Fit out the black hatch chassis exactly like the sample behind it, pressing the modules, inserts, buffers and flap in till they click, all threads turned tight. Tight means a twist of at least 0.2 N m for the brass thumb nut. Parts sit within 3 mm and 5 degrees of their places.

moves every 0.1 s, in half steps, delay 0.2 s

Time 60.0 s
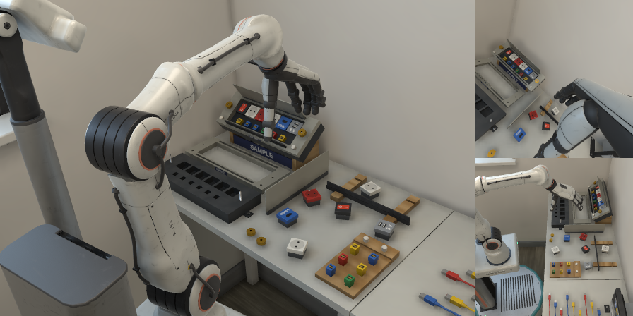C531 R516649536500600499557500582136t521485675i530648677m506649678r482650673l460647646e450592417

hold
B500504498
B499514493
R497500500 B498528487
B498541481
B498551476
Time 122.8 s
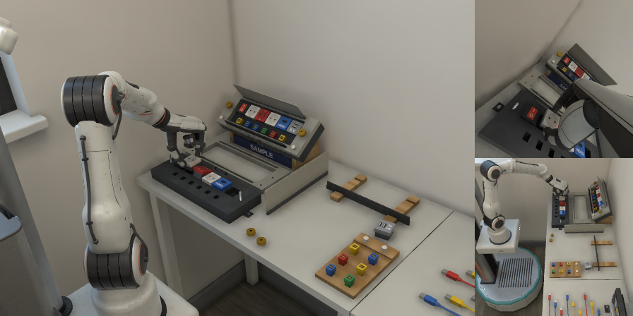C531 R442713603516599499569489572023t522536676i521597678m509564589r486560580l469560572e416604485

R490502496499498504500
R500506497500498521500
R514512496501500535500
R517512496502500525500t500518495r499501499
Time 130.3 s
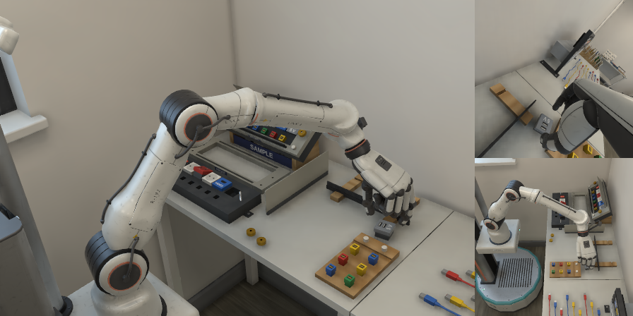C531 R580715521500600500583500444042t522523677i521609678m509562605r486557594l470556584e463619487

R497524500t499504500i500496500
R497548500500498500500i500495500
R496544499t500505500i500495500
R498524499t500506500i500495500
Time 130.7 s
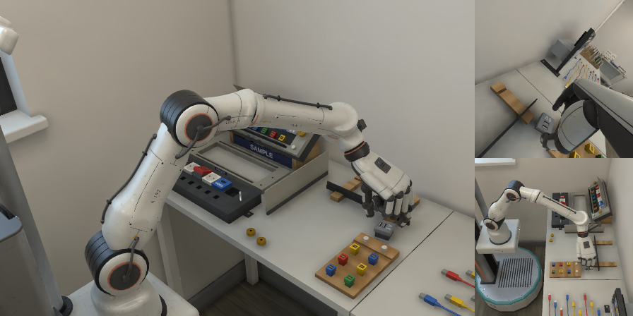C531 R579720521500600499583500445037t521526677i521606678m509562605r486557594l470556584e464620488

R498508499t500505500i500495500
Rt500505500i500494500
Rt500505500i500494500
Rt501505500i500494500
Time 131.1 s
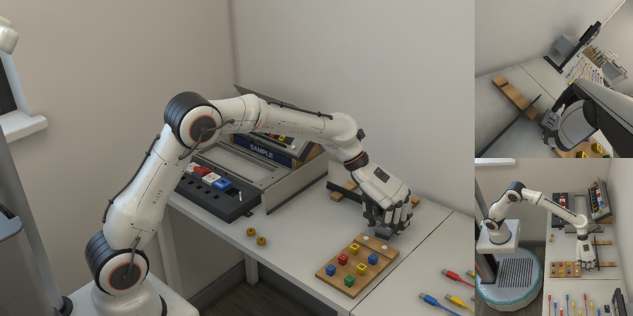C531 R579723521500600499584500445027t521533677i522599678m509562605r486557594l470556584e465620488

Rt501501500i500498500
Rt501508498i501492498m500500498r500501498l500500499
Rt501517496i502483496m500499495r500500496l500500496
Rt502524494i503478494r500500496l501501496
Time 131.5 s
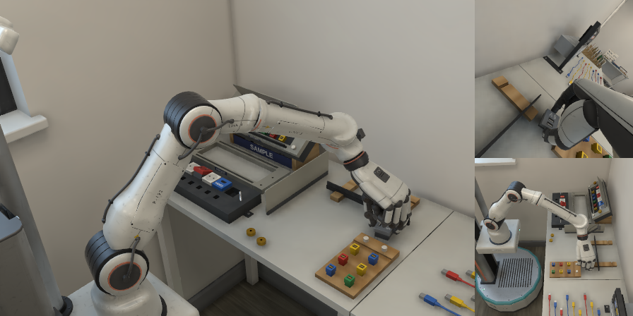C531 R579723521500600499584500445024t522535677i522597678m509562605r486557594l470556584e465620488

R498496499m500500495r500500496l501501496
R497482500t502523494i503477494m500500495r500500496l501501497
R496462502500502500500m500500496r500501496l501501497
R486440504500512500500m500500496r500501496l500501497
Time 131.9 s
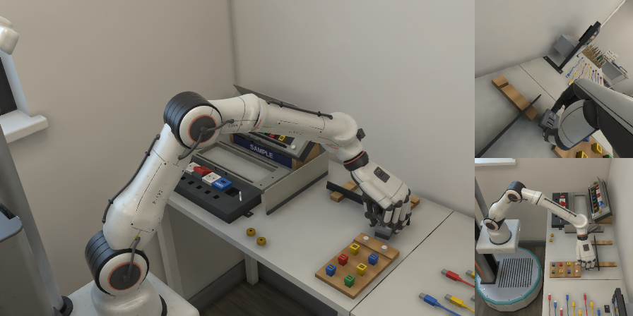C531 R579722521500600499584500445022t522536677i522596678m509562598r486557588l470557579e465620488

R472426510500524500500m500500496r500501496l500501497
R444418525500534500500m500500496r500501496l500501497
R415424540499544502500m500501496r500501496l500501497
R396440550499550502500
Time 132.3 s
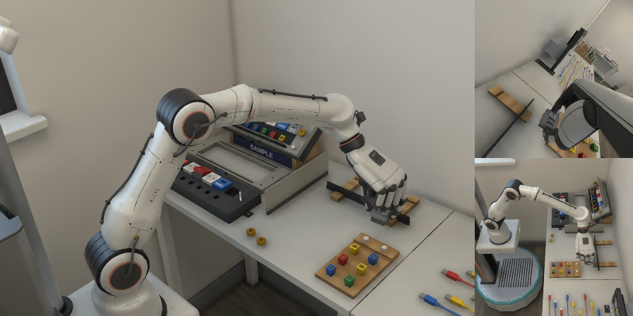C531 R573707524501600500573500432022t522536677i522596678m509562593r486558583l470558575e460617489

R386460555500554503500t501523494m500502498r499502498
R379478556499556504500
R379492556499558504500
R378500555499560504500
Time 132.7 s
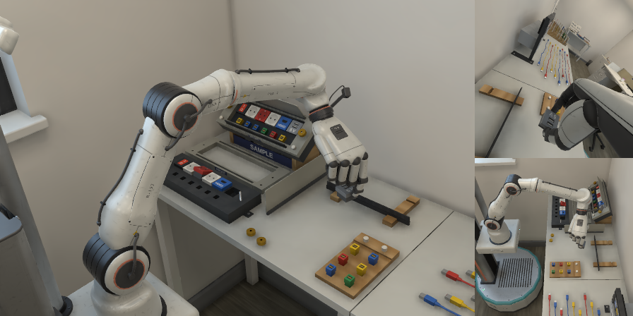C531 R549697535502600500541500409023t521536676i522596678m509564590r486560580l469559573e454616495

R376502557500560506500
R376500557500560506500
R379500554500560506500
R376502557500560506500
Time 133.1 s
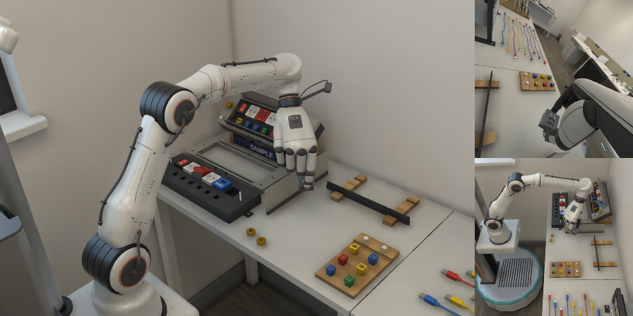C531 R519697549502600500491501400023t521536676i522596678m509564589r486560580l469559573e451619502

R376502557500558506500
R379506554500554506500
R380510552500552506500
R398522544502544504500
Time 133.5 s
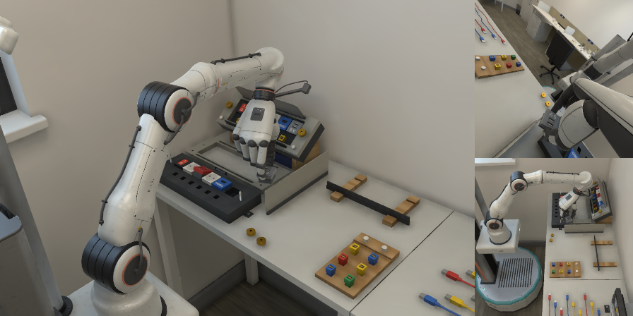C531 R495697560502600500454501411023t521536676i522596678m509564589r486560580l469559573e448620507

R419534535502534504500
R446538522502524504500
R471536512503516503500
R486528504503510503500
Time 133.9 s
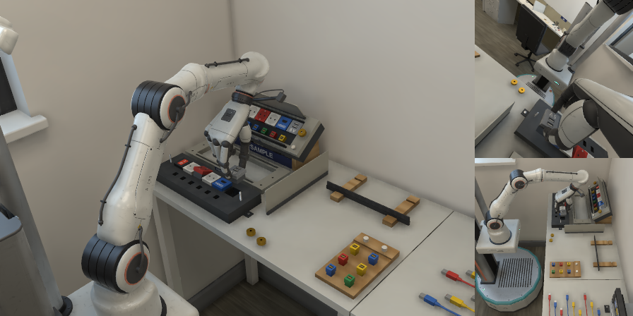C531 R478704568501600499433500426023t521536676i522596678m509564589r486560580l469559573e445621509

R496520499503506503500
R500510497
hold
hold
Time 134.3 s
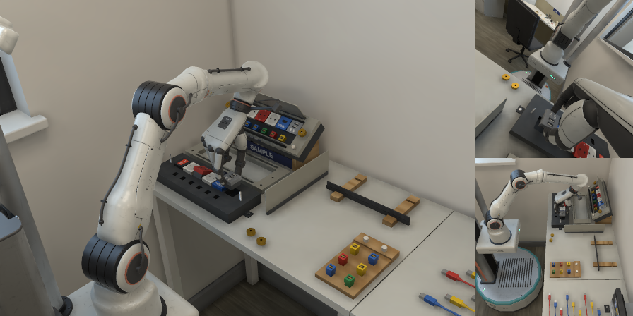C531 R476709569500600500429500430023t521536676i522596678m509564589r486560580l469559573e445621510

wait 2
R500498497
R500498494t503523494i503477493r500502499
hold
R500498497
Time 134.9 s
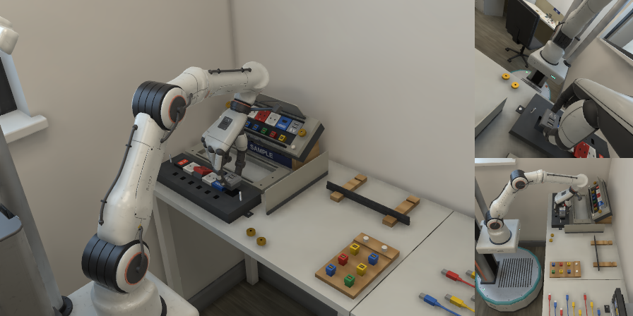C531 R476709569500600500429500430023t521536676i522596678m509564589r486560580l469559573e445621509

hold
hold
R508512499500502518500
R514526499498504536500
R513528498498502527500
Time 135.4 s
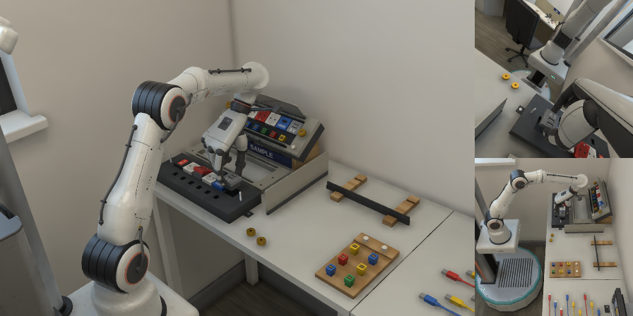C531 R476710569495600500429496430023t521536677i522596678m509564589r486561579l469559573e447622510

R504518498
R505506497
R511502496501500496500
R503506497501500480500
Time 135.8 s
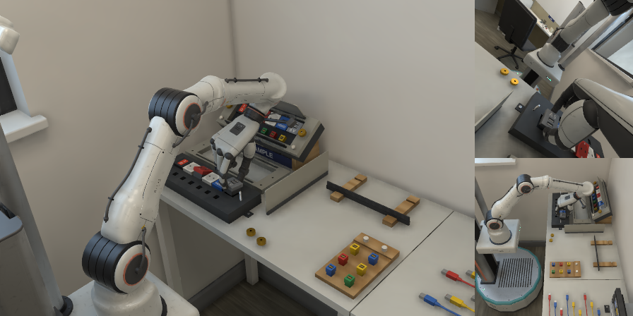C531 R477714569483598499429487431023t521536677i522596678m509564589r486561579l469559573e453628514

R486512498501500466500
R483512498500500473500
R489508498
hold
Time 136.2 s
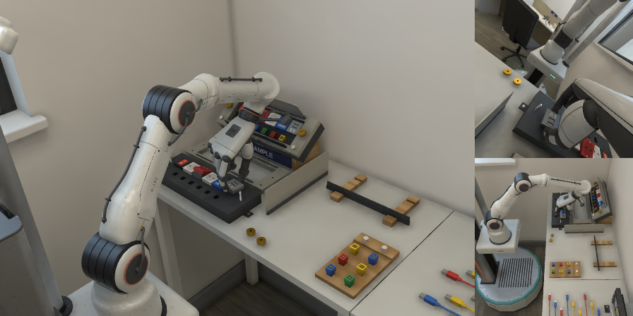C531 R476717569500600499428499431022t521537676i522597678m509564589r486561579l469559573e447623512

hold
hold
hold
Rt502517496i502482495
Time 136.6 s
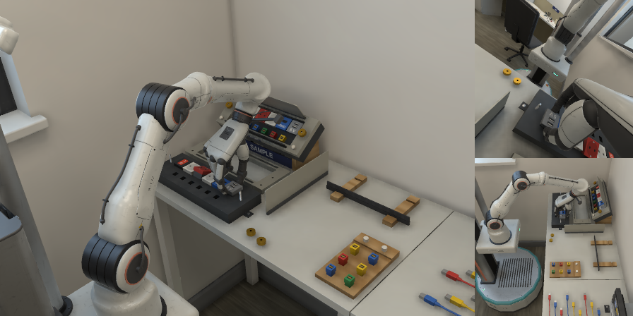C531 R476717569500600499428499431023t521537676i522597678m509564589r486561579l469559573e447623511

Rt501506499i501494499
Rt500499500i500501500
Ri500502500
R500500497t500499500i500502500
Rt500499500i500502500
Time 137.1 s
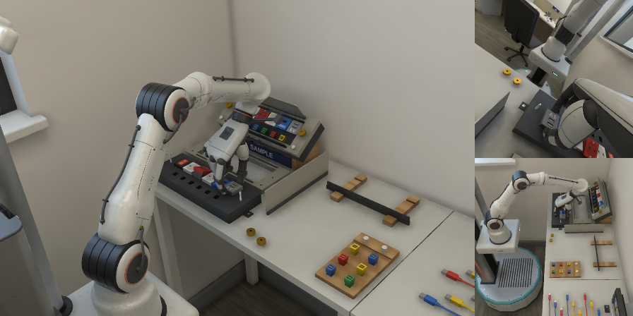C531 R476717569500600499428499431026t521534677i522598678m509564589r486561579l469559573e447623511

Rt500495500i500504500m500499502r500499502l500499502
Rm500499508r500500505l500498505
Rt501497500m500497510r500499506
Rm500499510r500499504l501498507
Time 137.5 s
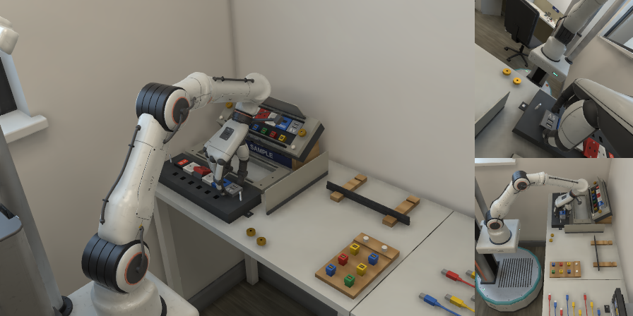C531 R476717569500600499428499431031t521530677i522602678m509563593r486561582l469558575e447623511

R498494499m499500507r500496506l501499506
R498476499m499501505r500497507l501499506
R497460495499500502500r500498505l501500503
R480464474487500515500r500500503
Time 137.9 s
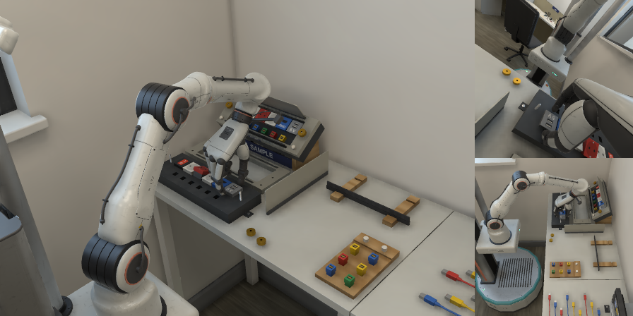C531 R476715569500600499428499431032t521529677i522603678m509562604r486557590l469556583e446622511

R463484460478500526500r500500502
R473516474483502520500
R488538489m500500501
R498544496496500502500
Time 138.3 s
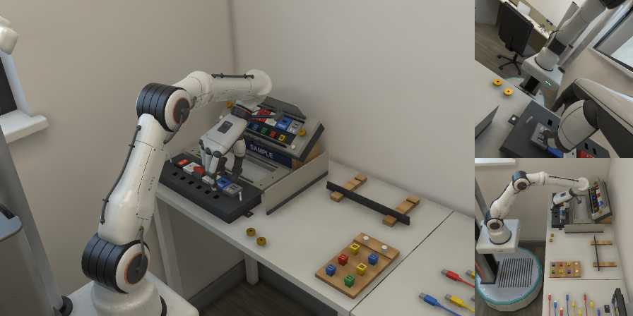C531 R470713563488599489429483432032t521530677i522604678m508562605r486557594l470556584e448624512

R498544493
R497544492
Rt500495502
Rt500493503
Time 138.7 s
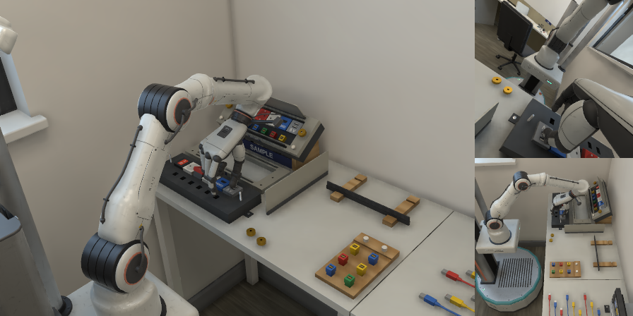C531 R471715564491599491428488432027t521535675i522604678m509562605r486557594l470556584e447624512

Rt500492503
R494534489t500486503i499504500
R494510489t500482503i499505500
R494486492491496511500t501481503i500504500
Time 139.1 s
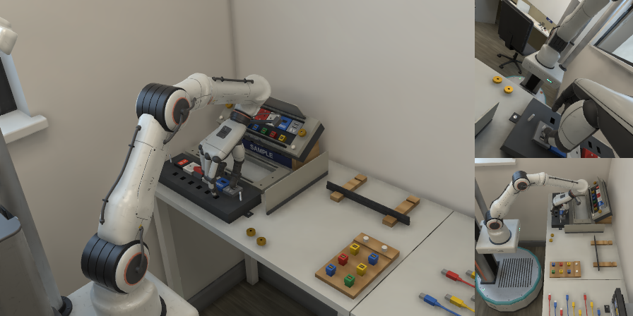C531 R471714564492599491428488432030t521533676i521606678m509562605r486557594l470556584e447623512

R496472499495486509500t501482502i500502500
R492468506499470504500t500495500
R486476517501448498500t500506499
R480484525504430495500t500508499
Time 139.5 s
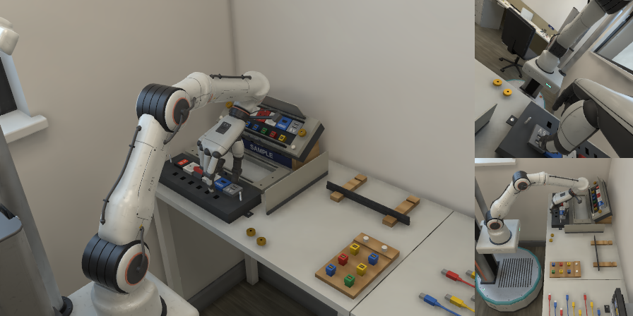C531 R470709564490599489437485424049t522515678i521609678m509562606r486557594l470556584e446624513

R478490528507424495500t500506499
R480492525508422497500
R485494524510422498500
R486496522510422498500
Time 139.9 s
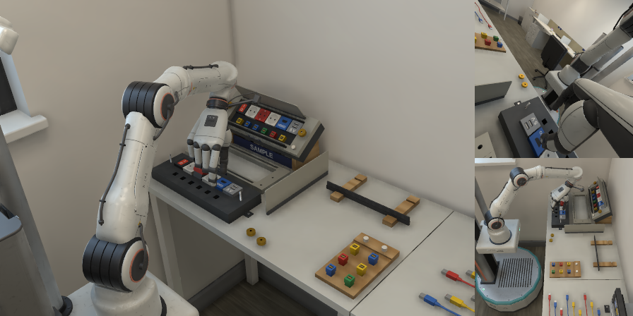C531 R466707571498600491487490401041t522523677i521609678m509562606r486557594l470556584e435621515

R485496524510422501500
R484496521509424502500
R487496521510422504500
R487496521510422504500
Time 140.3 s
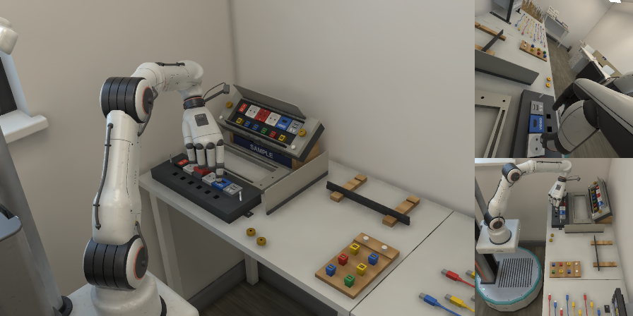C531 R463707576500600497545497411041t522524677i521609678m509562606r486557594l470556584e426615508

R486496522510422506500
R487498524509422508500
R489498522506422508500
R490496523506424508500
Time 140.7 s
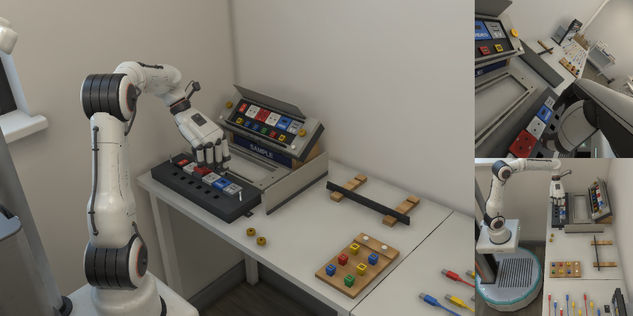C531 R460707582495600501588505452041t522524677i521609678m509562606r486557594l470556584e421608495

R489496525505422510500
R488498526504422511500
R488498529502424510500
R488498532502424510500
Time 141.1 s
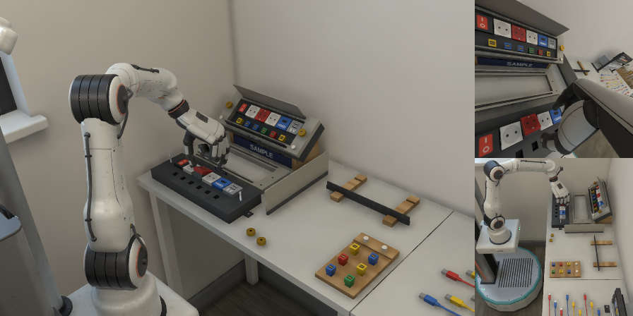C531 R457707588488599497599513509041t522524677i521609678m509562606r486557594l470556584e420604485

R487500531501426508500
R487504531501432508500
R492508522500452506500
R496510510502474504500
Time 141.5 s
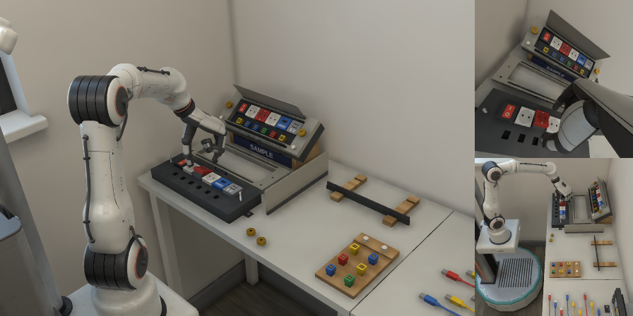C531 R453708595486598486578520560041t522524677i521609678m509562606r486557594l470556584e421604484

R500506503
hold
hold
hold
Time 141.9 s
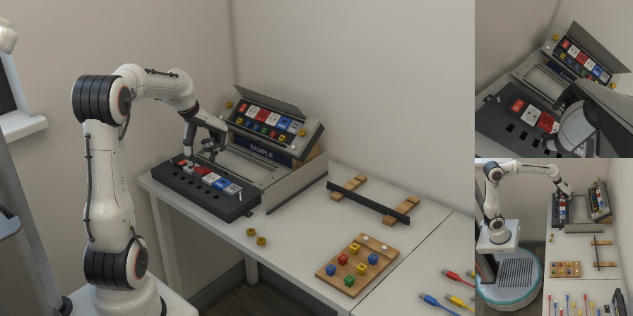C531 R453710596486598485569521569041t522524677i521609678m509562606r486557594l470556584e422604485

R500520497t500505500i500495500
R500538497
R500536497500498500500t500505500i500495500
R500518497t500505500i500495500
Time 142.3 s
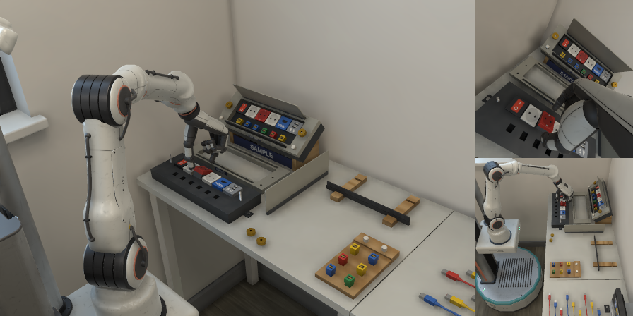C531 R453714596485598485570521569035t522527677i522605678m509562605r486557594l470556584e422605486

R500508497t500505500i500495500
Rt500505500i500495500
Rt500504500i500495500
Rt500504500i500495500
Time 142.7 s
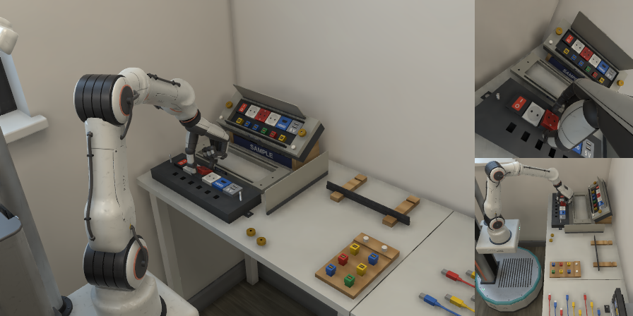C531 R453717596486598485569521569027t522533677i522600678m509562605r486557594l470556584e423605487

Rt500505500i500499500
Rt500505499i500494499m500500499r500500499
Rt501511497i501487497m500500496r500500496l500500496
Rt501517495i502481495m500500495l501500496
Rm500500495r500500496l501501496
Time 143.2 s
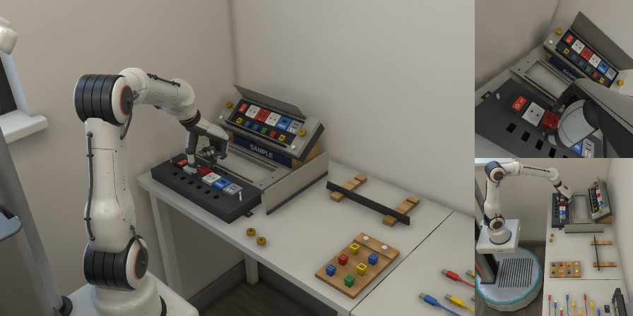C531 R453717596486598485569521569023t522536676i522597678m509562603r486557591l470556582e423605487

Rt501518496i502482496m500500496r500500496l501501496
Rm500500496r500500496
R500494497503500497500m500500496r500501496l500501497
R500492497508500494500m500500496r500501496l500501497
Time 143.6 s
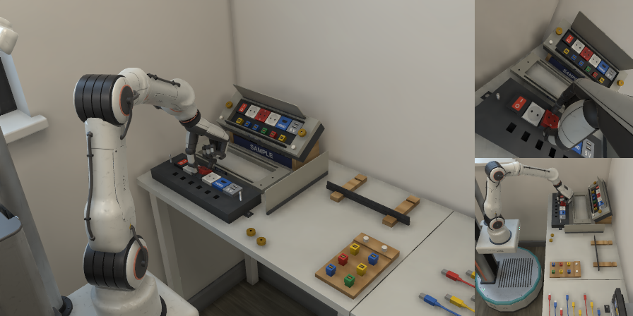C531 R453717596486598485569520569022t521536676i522597678m509562597r486557586l470557577e422605487

R498492493515500486500t501517496m500500496r499501496l500501497
R496496489517502480500t501514497i501488497m500500496r499501497l500501497
R494494489521502476500
R492494488523500477500i501487496m500501497r500502498l500501498
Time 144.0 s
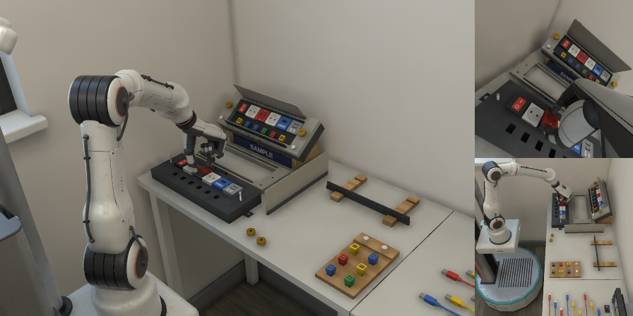C531 R452715596495600494571508570017t521539676i522592678m509562592r486558582l469558574e420603481

R492496488521500479500
R492500488520500480500t501517496i502485496m500502499r500502499
R492506491516500482500r499502499
R494506492512500486500
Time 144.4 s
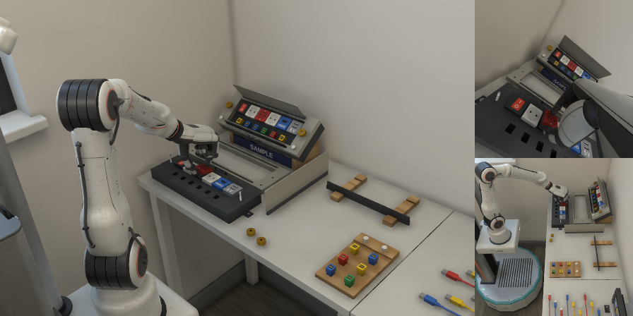C531 R451715595511599511570484570017t522539676i522592678m509563589r486560580l469559572e418602473

R497506495507500492500
R500506497i503483495
hold
hold
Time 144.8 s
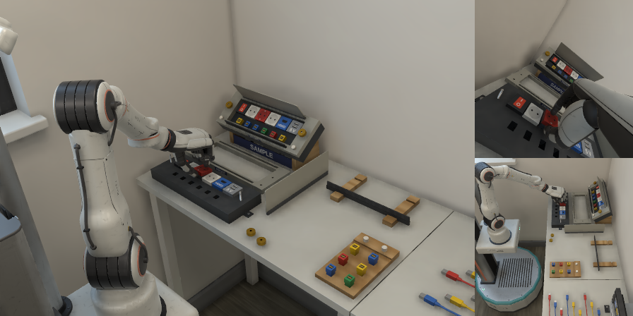C531 R451716594518597517568475569017t521540676i522592678m509564589r485561579l469559572e417602473

hold
Rt500508499i500491498
Rt499500500i499500500
Rt500499500i500501500
Rt501499500i501502500
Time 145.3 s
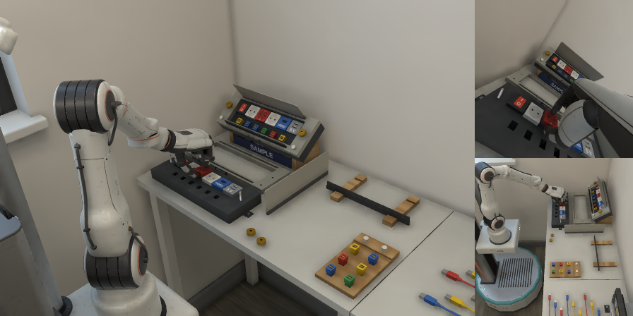C531 R451716594518597517568476569018t521539677i522592678m509564589r485561579l469559572e417602473

Rt501498500i501503500
Rt500498500i500504500
Rt500492500i499510500m500498506r500500504l501498504
Rm500499508r500499506l500498504
Ri499505500m500500508r501495507l501497508
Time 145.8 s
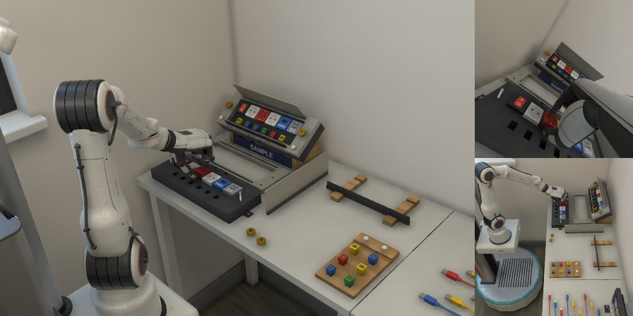C531 R451716594518597517568476569023t521536676i523596678m509564590r485561580l469559572e417602473

Rm500500508r500498507l500499505
Rm500499507r500501505l500500504
Rm500499505r500501505l501500502
R501484498t500499500r500500503l501500502
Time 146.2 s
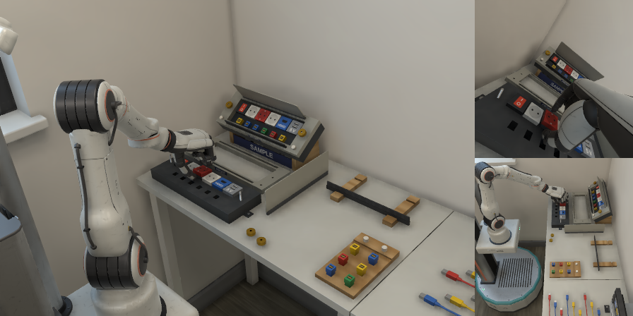C531 R451716594518597517568476569031t521530676i522604678m509562602r486558590l469557581e417602473

R501460498m500500502l501500502
R513454509499500504500r500499501l500500502
R536472532493500508500r500499501
R541492538492500509500l501499501
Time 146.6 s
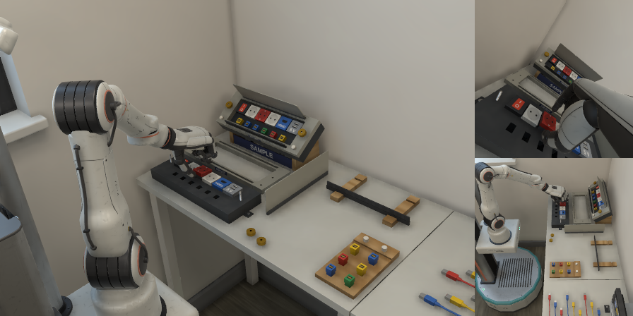C531 R451711594517597517569476569032t521530676i522604678m509562605r486558593l470556583e417602470

R523500520l501499501
hold
hold
hold
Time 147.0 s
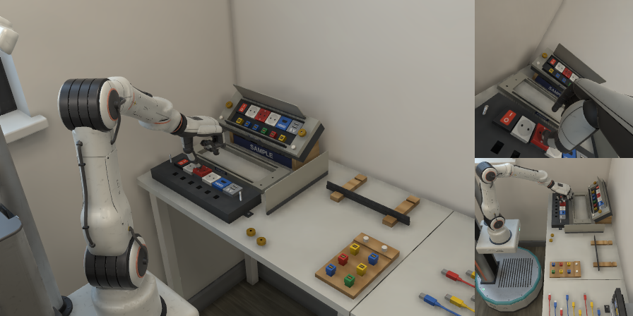C531 R457709600512598512570483570032t521529676i522604678m509562605r486557594l470555584e419602475

R503504503
R506510502
R503514500
R498512496
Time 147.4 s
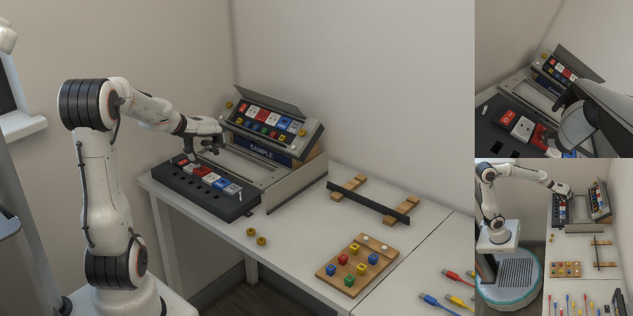C531 R457710600513598513570482570032t521529676i522604678m509562605r486557594l470555585e419602476

R497514495
R498514496
R500508497
hold
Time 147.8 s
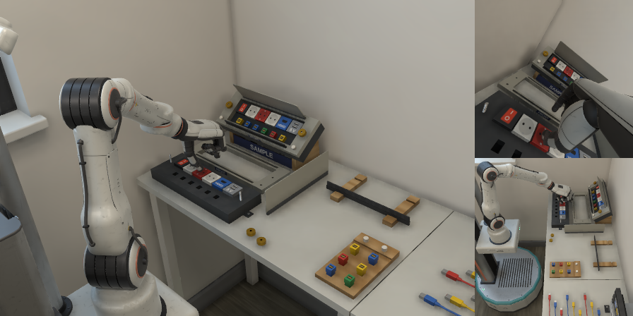C531 R457713600513598513570482570032t521530676i522604678m509562606r486557594l470555585e419603477

hold
R503516497
R504526498t501499501
R504536498
